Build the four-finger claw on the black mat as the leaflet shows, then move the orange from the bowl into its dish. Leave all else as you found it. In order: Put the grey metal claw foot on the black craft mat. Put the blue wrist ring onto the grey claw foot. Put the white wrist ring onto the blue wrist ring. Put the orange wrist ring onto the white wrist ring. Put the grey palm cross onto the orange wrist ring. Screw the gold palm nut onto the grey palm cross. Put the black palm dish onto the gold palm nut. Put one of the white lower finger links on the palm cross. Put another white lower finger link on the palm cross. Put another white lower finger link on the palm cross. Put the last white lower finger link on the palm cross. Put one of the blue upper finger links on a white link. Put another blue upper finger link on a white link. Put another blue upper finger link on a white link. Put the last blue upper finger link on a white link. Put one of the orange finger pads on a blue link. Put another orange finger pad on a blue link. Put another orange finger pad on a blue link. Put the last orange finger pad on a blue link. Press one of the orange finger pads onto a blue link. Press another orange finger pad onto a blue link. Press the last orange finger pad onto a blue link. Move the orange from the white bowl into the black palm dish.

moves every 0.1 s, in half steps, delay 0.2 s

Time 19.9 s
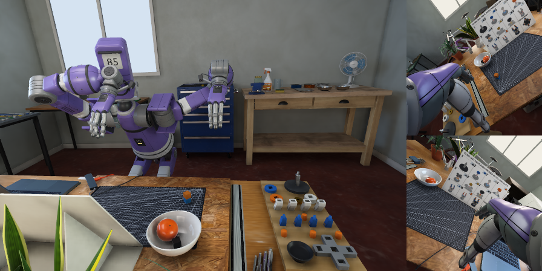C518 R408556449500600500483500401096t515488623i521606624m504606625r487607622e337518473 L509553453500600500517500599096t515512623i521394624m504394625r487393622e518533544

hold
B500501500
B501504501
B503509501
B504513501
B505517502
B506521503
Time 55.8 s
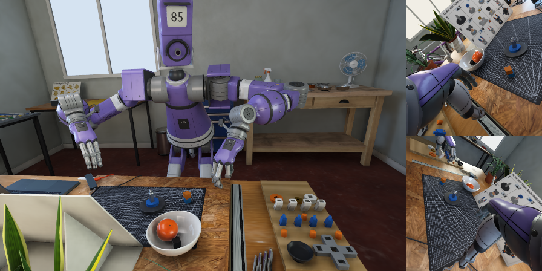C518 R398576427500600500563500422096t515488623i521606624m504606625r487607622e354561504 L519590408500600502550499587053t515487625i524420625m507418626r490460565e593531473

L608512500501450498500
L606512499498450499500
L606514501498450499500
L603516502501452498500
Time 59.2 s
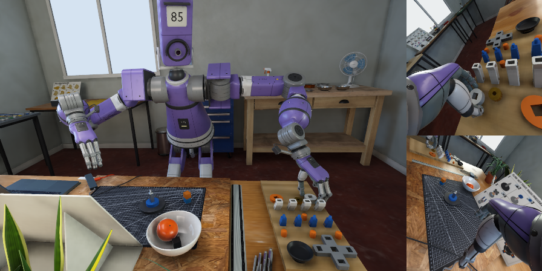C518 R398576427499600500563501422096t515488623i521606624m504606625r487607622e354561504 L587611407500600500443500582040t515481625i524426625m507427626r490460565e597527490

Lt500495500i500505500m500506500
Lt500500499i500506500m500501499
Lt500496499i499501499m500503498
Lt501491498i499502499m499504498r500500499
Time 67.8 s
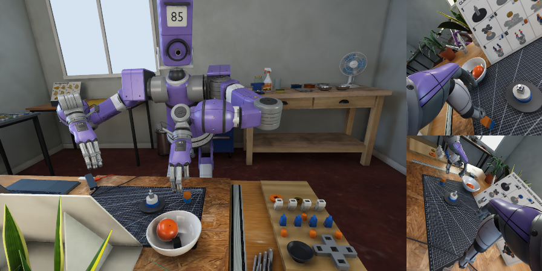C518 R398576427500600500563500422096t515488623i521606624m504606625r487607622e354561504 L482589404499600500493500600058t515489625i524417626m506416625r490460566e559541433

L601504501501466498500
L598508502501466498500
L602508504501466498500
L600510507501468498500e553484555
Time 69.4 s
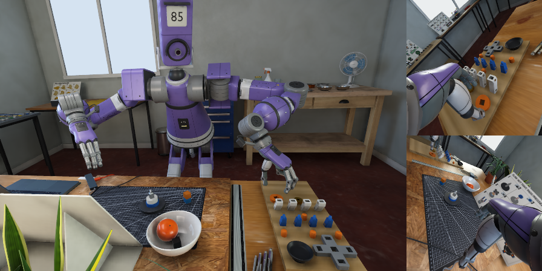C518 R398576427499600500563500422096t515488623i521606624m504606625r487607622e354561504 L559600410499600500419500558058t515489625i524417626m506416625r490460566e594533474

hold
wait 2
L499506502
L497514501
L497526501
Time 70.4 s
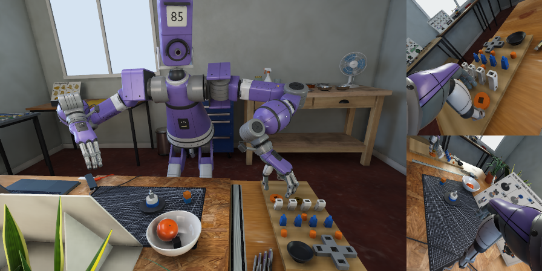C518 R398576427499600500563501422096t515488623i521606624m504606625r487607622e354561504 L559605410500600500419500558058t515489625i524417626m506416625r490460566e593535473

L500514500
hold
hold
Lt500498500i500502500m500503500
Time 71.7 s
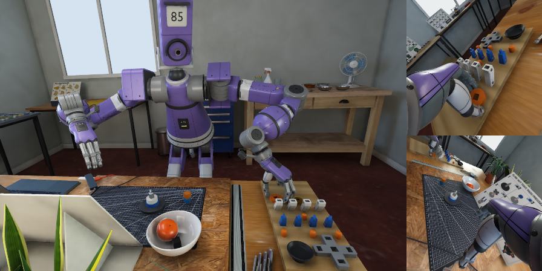C518 R398576427499600500563501422096t515488623i521606624m504606625r487607622e354561504 L559611410500600500419500558041t515483625i524427626m506427625r490460566e592537472

Lt500495499i500503499
Lt501490498i499504499m500502499r500500498
Lt501486498i499506499m500504498r500500497
L500496500
L500490500501498498500i499507499m500505499r500500497
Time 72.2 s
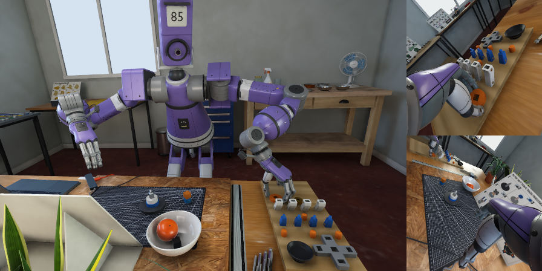C518 R398576427499600500563501422096t515488623i521606624m504606625r487607622e354561504 L559611410500600500419500558038t515482624i524428625m506429625r490459565e592537472

L496478500m500505499r500500497
L485466499e499490493
L467458499500498500500r500499497e495488479
L446458499500496500500e485502463
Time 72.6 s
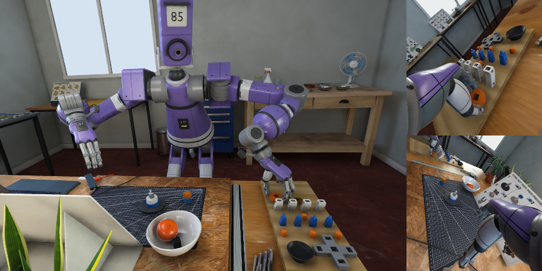C518 R398576427499600500563501422096t515488623i521606624m504606625r487607622e354561504 L558608410500600500418500558037t515481624i524428626m506429625r490459561e592536471

L427464498500492500500e473516443
L411470497502490501500r500499498
L401474496500492500500
L398480496500492500500e432520410
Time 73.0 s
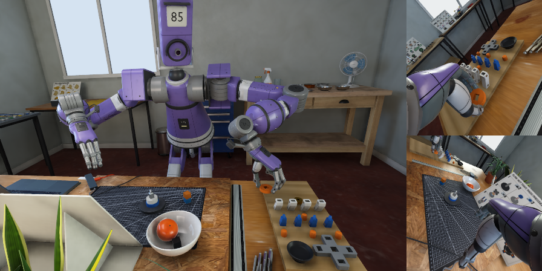C518 R398576427499600500563501422096t515488623i521606624m504606625r487607622e354561504 L545599410500600500416500554037t515481624i524428626m506429625r490458558e586538459

L396482496502490501500r500499499e423492406
L396482496502490501500e412462405
L395484497500490500500e402452411
L398486496500492500500e401456426
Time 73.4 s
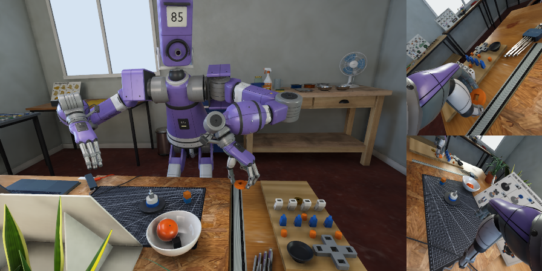C518 R399576427499600500563501422096t515488623i521606624m504606625r487607622e354561504 L522594410500600500412500548037t515481624i524428626m506429625r490457556e569537439

L396488496500492500500e393466437
L395490497502490501500e387462448
L394492499502490501500e386454459
L397492498502492501500e386448472
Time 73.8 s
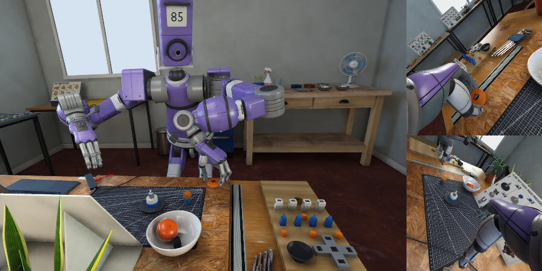C518 R399576427499600500563501422096t515488623i521606624m504606625r487607622e354561504 L499591409501600500409501542037t515481624i524428626m506429625r490457556e545528425

L394494496499492502500e380450483
L396498496499490502500e388468494
L395502497500490500500e392504500
L400504497500492500500
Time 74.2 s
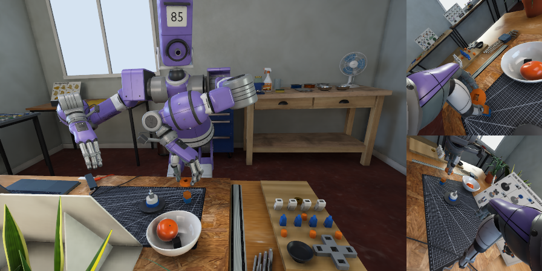C518 R398576427499600500563501422096t515488623i521606624m504606625r487607622e354561504 L476590409500600500406501535037t515481624i524428626m506429625r490457556e519519421

L416508497499494502500
L434508497499494502500e445538510
L455508499e467540507
L478510500e479528505
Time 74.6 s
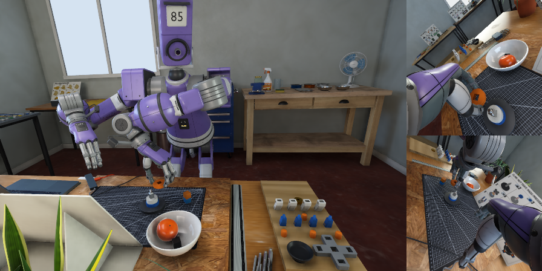C518 R398576427499600500563501422096t515488623i521606624m504606625r487607622e354561504 L456591409501600500404501529037t515481624i524428626m506429625r490457556e500525423

L491506500499500502500
hold
hold
hold
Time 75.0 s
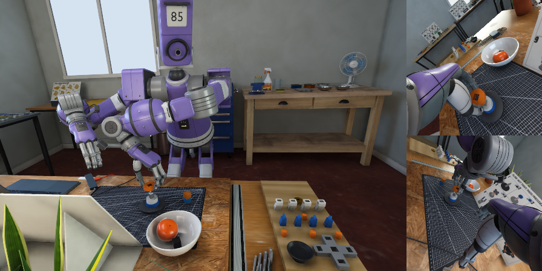C518 R398576427499600500563501422096t515488623i521606624m504606625r487607622e354561504 L451593409500600500404500527037t515481624i524428626m506429625r490457556e498529424

L501500498
L501502498498500499500
L501508498499500497500
L500516500499502497500e499522502
L500522500e499532502
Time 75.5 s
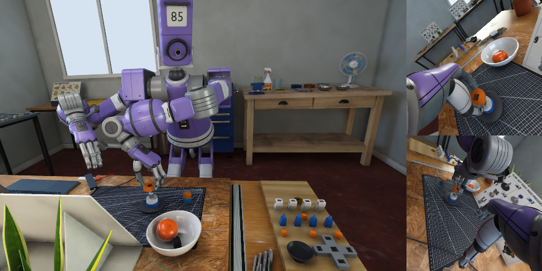C518 R398576427499600500563501422096t515488623i521606624m504606625r487607622e354561504 L452594408501600499404501528037t515481624i524428626m506429625r490457556e498529424

L502528501e499530502
L500528500e496522503
L500526500e498524504
L500520500e501520503
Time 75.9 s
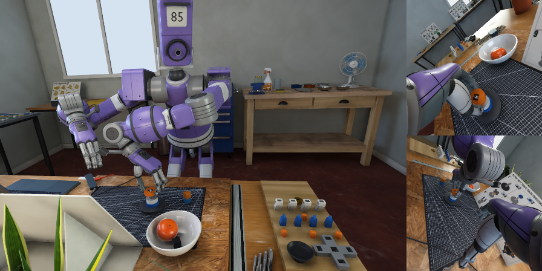C518 R398576427499600500563501422096t515488623i521606624m504606625r487607622e354561504 L452599408501600499404501528037t515481624i524428626m506429625r490457556e498534424

L500512500e499516502
L500506500
R500500500
hold
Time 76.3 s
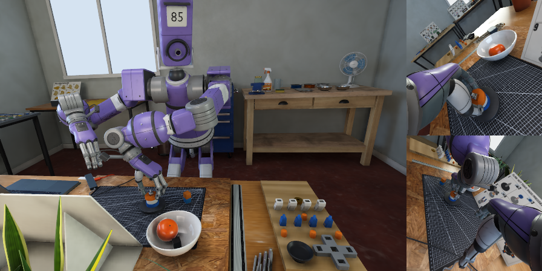C518 R398576427499600500563501422096t515488623i521606624m504606625r487607622e354561504 L452602408501600499404501528037t515481624i524428626m506429625r490457556e498539425

hold
Lt500494499i500504499m500503499
Lt500499500i500501500m500501500
Lt500501500i500499500m500499500
Lt500501500i500498500m500498500
Lt500502500i500497500m500497500
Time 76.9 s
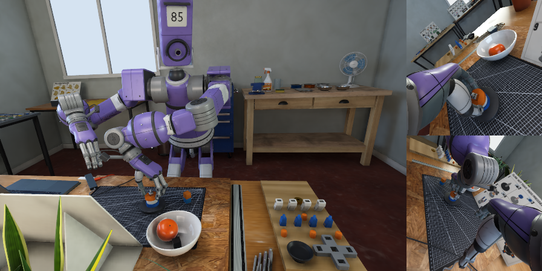C518 R399576427499600500563501422096t515488623i521606624m504606625r487607622e354561504 L452602408501600499404501528040t515483624i524427626m506428625r490457556e498539425

Lt500503500i500497500m500497500
Lt500508500i500491500m500491500r500502504
Lt500510500i500488500m500488500r500501505
Lt500507500r500501505
Lr500501505
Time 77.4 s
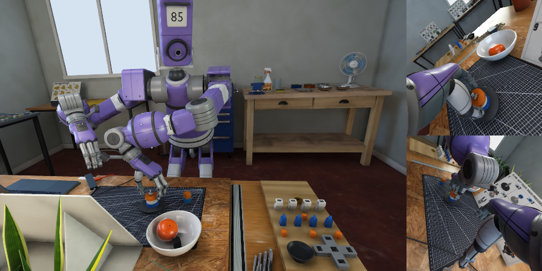C518 R398576427499600500563501422096t515488623i521606624m504606625r487607622e354561504 L452602408501600499404501528056t515490624i524418626m506419625r490458559e498539425

Li500499500r500501504
Lr500501504
hold
hold
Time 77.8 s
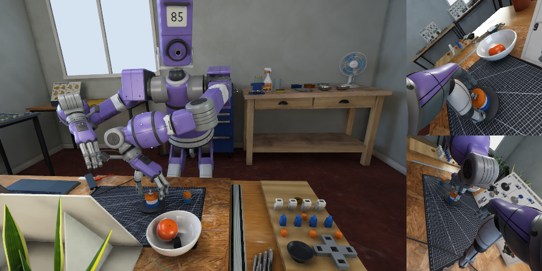C518 R398576427499600500563501422096t515488623i521606624m504606625r487607622e354561504 L452602408501600499404501528065t515493624i524413626m506414625r490459565e498539425

L500498500
L500496500
L501488498
L503474499e500476496
L512464495e511464492
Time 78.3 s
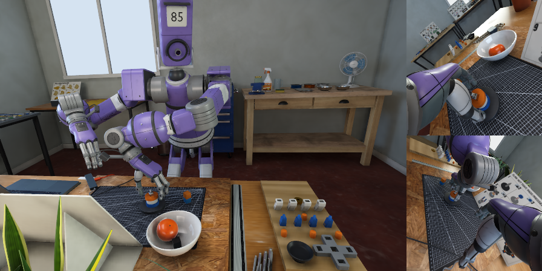C518 R398576427499600500563501422096t515488623i521606624m504606625r487607622e354561504 L452602408501600499404501528065t515493624i524413626m506414625r490460566e498538425

L526460489500504500500e526458489
L546462481501506498500e545444487
L566470473501508498500e557426489
L581480466502510501500e565422493
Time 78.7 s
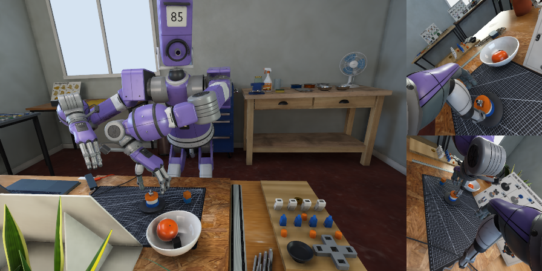C518 R398576427499600500563500422096t515488623i521606624m504606625r487607622e354561504 L456594407501600499405501530065t515493624i524413626m506414625r490460566e503528422

L590488461502512501500e576446497
L596494460500512500500e588468501
L596498460500512500500
L596500460501514498500
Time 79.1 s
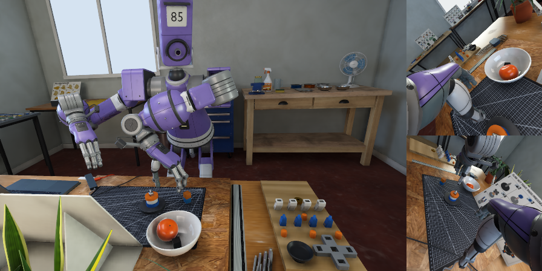C518 R398576427499600500563500422096t515488623i521606624m504606625r487607622e354561504 L474590399501600499407501538065t515493624i524413626m506414625r490460566e520516421

L593502460501514498500
L595504461500512500500e582488520
L596504460500512500500e583500523
L593504460500512500500e579510526
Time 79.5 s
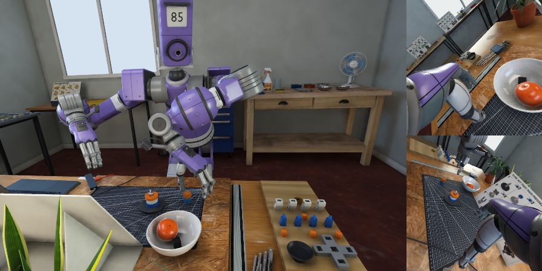C518 R398576427500600500563500422096t515488623i521606624m504606625r487607622e354561504 L495590389501600500412501547065t515493624i524413626m506414625r490460566e539514424

L593506460500512500500e575506530
L595506461498512499500e567502532
L592508462500512500500e559500533
L593510460500512500500e555502533
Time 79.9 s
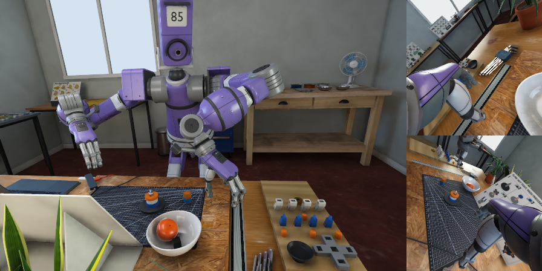C518 R398576427500600500563500422096t515488623i521606624m504606625r487607622e354561504 L513591381501600500416501554065t515493624i524413626m506414625r490460566e552515429

L594510459498512499500e550506533
L595512461498512499500e545512530
L592514462500512500500
Re499500502 L592514462500512500500e537526528
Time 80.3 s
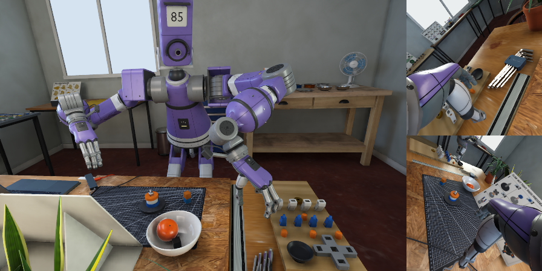C518 R398576427499600500563500422096t515488623i521606624m504606625r487607622e354561504 L533593372501600500422501562065t515493624i524413626m506414625r490460566e565516435

L593516460499512502500
L593518460499512502500
L595520461498512499500
L584520465498512499500
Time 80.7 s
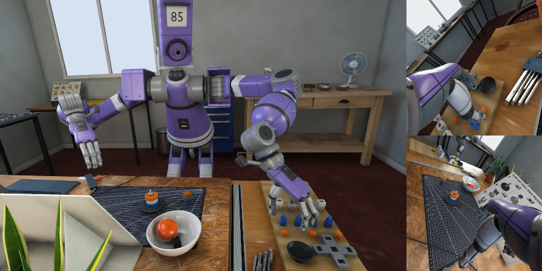C518 R399576427499600500563500422096t515488623i521606624m504606625r487607622e354561504 L556597362500600501429500570065t515493624i524413626m506414625r490460566e573522442

L575518469498510499500
L559514474497506501500e496510495
L539512482499504502500
L522506489500504500500
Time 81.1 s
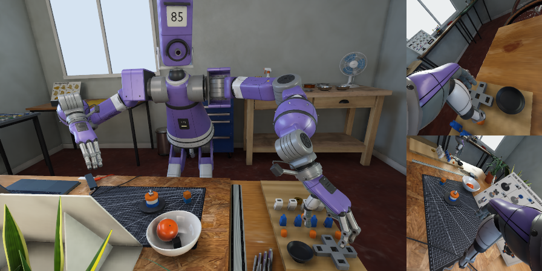C518 R399576427499600500563500422096t515488623i521606624m504606625r487607622e354561504 L574601355501600500435500576065t515493624i524413626m506414625r490460566e574526442

L509502496498502499500
hold
hold
hold
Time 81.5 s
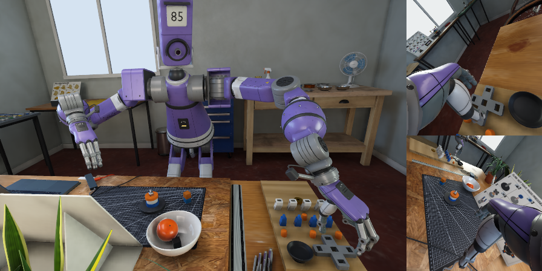C518 R398576427499600500563501422096t515488623i521606624m504606625r487607622e354561504 L578602353500600500436500577065t515493624i524413626m506414625r490460566e573526442

hold
L497506501
L496512500
L494522499502500501500
L494528499
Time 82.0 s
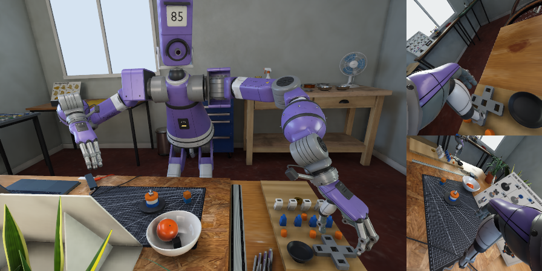C518 R398576427499600500563501422096t515488623i521606624m504606625r487607622e354561504 L578602353500600500436500577065t515493624i524413626m506414625r490460566e573527442

L498530499
L500528500
L500520500
L500510500
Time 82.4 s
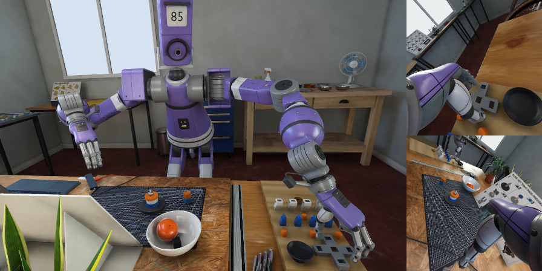C518 R398576427499600500563501422096t515488623i521606624m504606625r487607622e354561504 L577609353500600501436500577065t515493624i524413626m506414625r490460566e571530440

L500504500
hold
hold
Lt500497500i500501500m500503500
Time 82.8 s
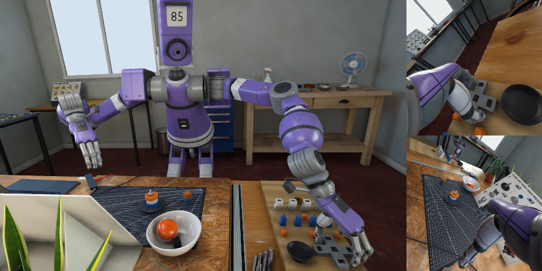C518 R398576427499600500563501422096t515488623i521606624m504606625r487607622e354561504 L577611353500600500436500577065t515493624i524413626m506414625r490460566e571531440

Lt500495500i500504500m500505500
Lt500495500
Lt500495500m500505500
Lt500496500i500504500m500505500
Lt500496500m500505500
Lt500496500i500504500m500505500
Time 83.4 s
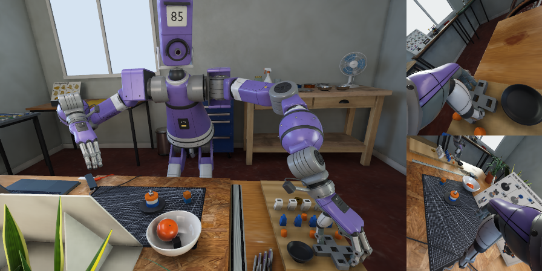C518 R398576427499600500563501422096t515488623i521606624m504606625r487607622e354561504 L577611353500600500436500577054t515487624i524416626m506419625r490460566e571531440

Lt500496500i500505500m500505500
Lt500501500m501500500
Lt500497500i500501500m500501500
Lt501492499i499502499m500503499r500500498
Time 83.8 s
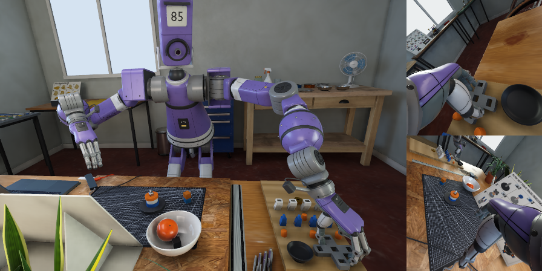C518 R398576427499600500563501422096t515488623i521606624m504606625r487607622e354561504 L577611353500600500436500577049t515486624i524419626m506423626r490460566e571531440

Lt501487498i499504499m500505498r500500497
L500500500m500506498
L500496500t501488499i500506500m500507499r500500497
L497490501t500489499m499507499r500500497
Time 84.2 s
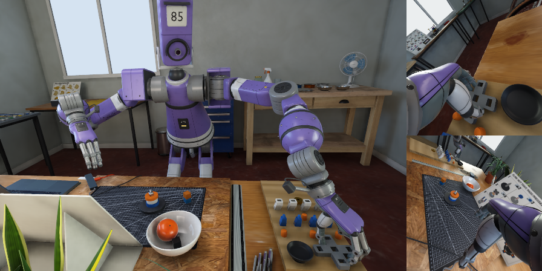C518 R398576427499600500563501422096t515488623i521606624m504606625r487607622e354561504 L577611353500600500436500577046t515484624i523420625m507424625r490460564e571531440

L492478503500504500500
L483468507500510500500r500499497
L466462514500520500500e521468520
L449462521500528500500
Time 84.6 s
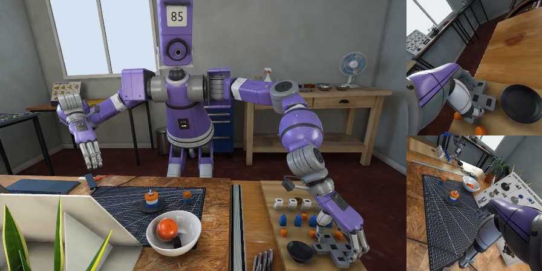C518 R398576427499600500563501422096t515488623i521606624m504606625r487607622e354561504 L576608353500600500438500578046t515484624i523421626m506425625r490460561e573528442

L431464529500538500500r500499497
L419468534502546501500
L413470538502550501500
L407474540500550500500
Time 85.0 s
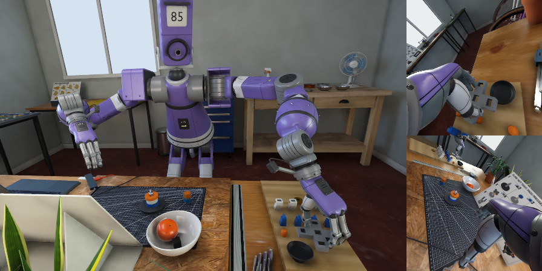C518 R398576427499600500563501422096t515488623i521606624m504606625r487607622e354561504 L563600359501600500459500591046t515484624i523421626m506425625r490458557e579523448

L408480538501550503500e512486515
L408484538501552503500e505484507
L408486538502552501500
L407488540502550501500
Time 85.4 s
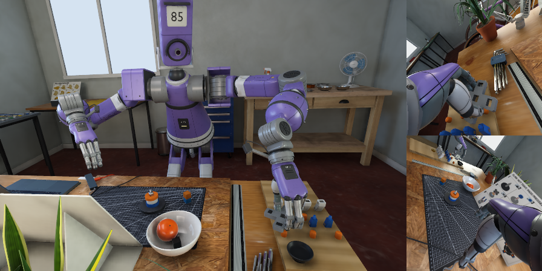C518 R399576427499600500563501422096t515488623i521606624m504606625r487607622e354561504 L543594368500600500496500600046t515484624i523421626m506425625r490458556e582520452

L407490540502552501500
L405490539500552500500
Re501500498 L404492540499552502500e483486480
L407494540502552501500
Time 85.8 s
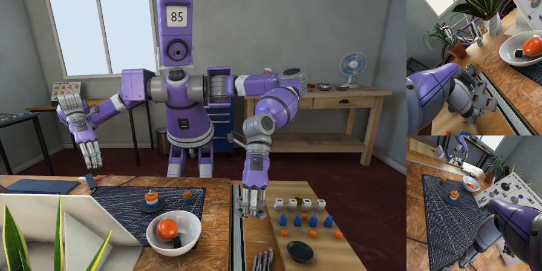C518 R398576427499600500563501422096t515488623i521606624m504606625r487607622e354561504 L526592376501600500530500595046t515484624i523421626m506425625r490458556e581520451

L405494539502552501500
L404496540502552501500
L407496540502550501500
L408496538500550500500e459490463
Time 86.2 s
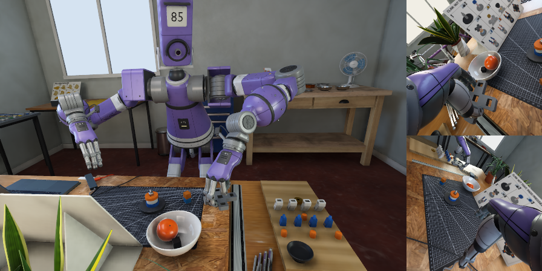C518 R398576427499600500563501422096t515488623i521606624m504606625r487607622e354561504 L503590386501600500568500573046t515484624i523421626m506425625r490458556e575517444

L407498540500552500500e452494459
L404500540502552501500e448504457
L407502540502550501500e445512458
L407502540499552502500e440520460
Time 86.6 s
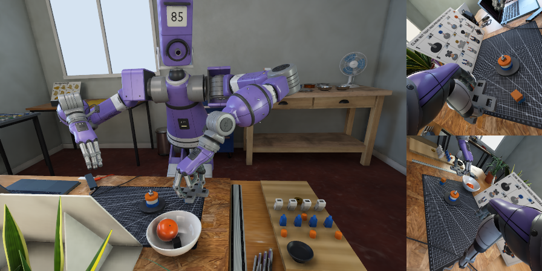C518 R398576427499600500563501422096t515488623i521606624m504606625r487607622e354561504 L482590395501600500591499541046t515484624i523421626m506425625r490458556e564516435

L410504539499552502500e433522460
L413504536500548500500
L424510533502542501500
L440510525502532501500
